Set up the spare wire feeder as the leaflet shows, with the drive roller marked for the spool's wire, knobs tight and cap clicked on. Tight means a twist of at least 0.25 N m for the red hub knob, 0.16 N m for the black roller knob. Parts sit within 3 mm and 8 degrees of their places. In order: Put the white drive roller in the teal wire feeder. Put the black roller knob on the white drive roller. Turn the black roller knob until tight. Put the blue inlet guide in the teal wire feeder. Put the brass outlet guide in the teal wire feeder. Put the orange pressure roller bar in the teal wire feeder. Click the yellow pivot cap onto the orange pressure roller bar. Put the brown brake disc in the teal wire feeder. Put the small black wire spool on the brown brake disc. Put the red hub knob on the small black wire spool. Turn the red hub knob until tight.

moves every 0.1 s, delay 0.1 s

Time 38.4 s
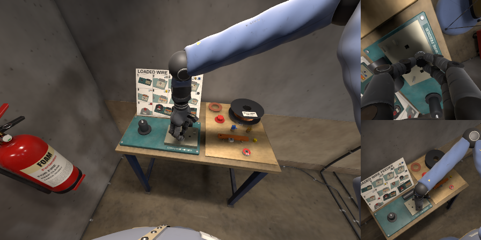C545 R502633361500600499429499429015t500478676i515516678m485515678e599500351

R499499500501548500500e506511502
R500499500501548500500
R500499500500549499500e505511503
R499499500500549499500
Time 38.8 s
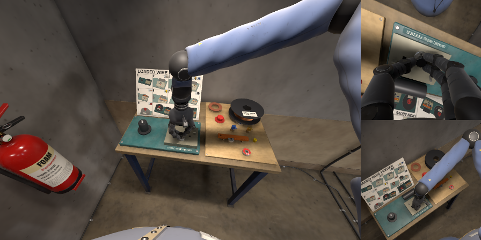C545 R502633361499600500400499493015t500478676i515516678m485515678e602504352

R499499500500549499500e505511503
R500499500500549500500
R500499500500549500500e506510501
R500499500500548500500t500512495i500490496m500489495
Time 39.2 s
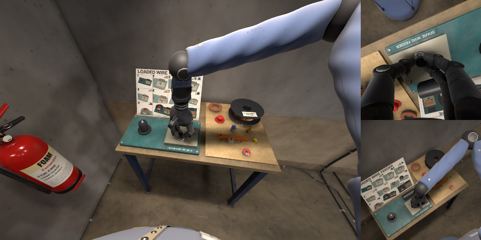C545 R502633361499600500421500562015t500477676i515515678m485514678e603509353

R499499500500536499500t500506498i500495498m500495498e502504501
R499499500500519499500t500499500i500501500m500501500e498497500
R499499500501508500500t500499500i500502500m500502500
Rt500498500i500504500m500503500e501496498
